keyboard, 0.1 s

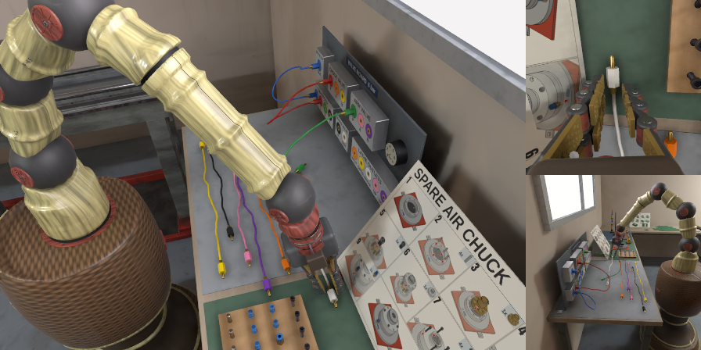R 72 711 446, 24 97 3, -95 24 -18, 21. Base. Camera 1506, -6 66 75, 100 9 0

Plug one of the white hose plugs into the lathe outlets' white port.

> f2
